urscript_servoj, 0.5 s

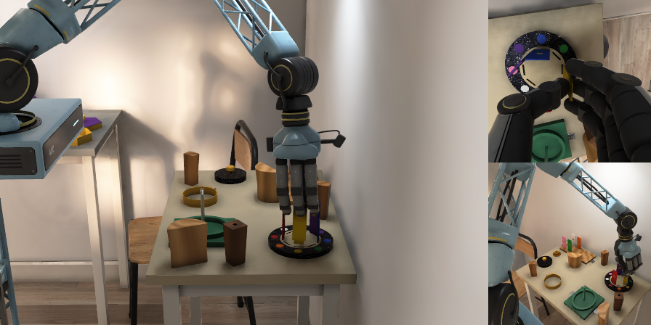R joints -40 52 -52 111 51 39 61, 694 -38 913, 6 -17 -98, -21 -97 15, 0, tips 0 -11 175, 30 3 176, 0 10 179, -30 3 176. Torso joints 554. Camera 561 -1280 1462, 1 94 -34, 100 -1 -1
servoj([-0.6942, 0.9161, -0.9154, 1.9364, 0.8907, 0.6740, 1.0693])
rq_move(255)
set_thumb([0.000, -0.011, 0.175])
set_index([0.030, 0.003, 0.176])
set_middle([0.000, 0.010, 0.179])
set_ring([-0.030, 0.003, 0.176])
set_torso([0.554])

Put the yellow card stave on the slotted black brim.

servoj([-0.6882, 0.9237, -0.9054, 1.9330, 0.8974, 0.6664, 1.0673])
set_thumb([0.000, -0.005, 0.173])
set_middle([0.000, -0.001, 0.174])
set_ring([-0.030, 0.004, 0.176])
